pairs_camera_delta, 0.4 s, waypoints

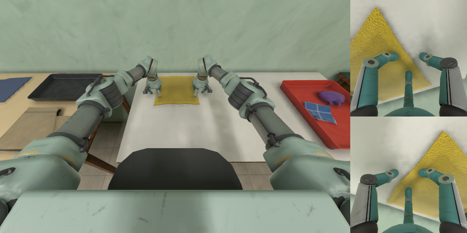R 157 -172 812, 0 38 92, -100 2 -1, 51, tips 0 -33 146, 29 16 146, -29 17 146. L -130 -167 809, 0 38 92, -100 2 -1, 52, tips 0 34 147, 29 -17 146, -30 -17 147. Base. Head 0 54. Camera 587, 0 -58 -82

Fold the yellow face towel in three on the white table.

R: position x=+1 y=+54 z=-25 rotation rx=-9.6 ry=+0.2 rz=+0.5 grip=+2 thumb thumb_x=+0 thumb_y=+0 thumb_z=+0 index index_x=+1 index_y=+1 index_z=+1 middle middle_x=+0 middle_y=+0 middle_z=+0 | L: position x=+0 y=+50 z=-23 rotation rx=-9.8 ry=+0.6 rz=+0.6 grip=+1 thumb thumb_x=+0 thumb_y=+0 thumb_z=+0 index index_x=+1 index_y=+0 index_z=+1 middle middle_x=+0 middle_y=-1 middle_z=+0 | base forward=+0 left=+0 turn_left=+0.0
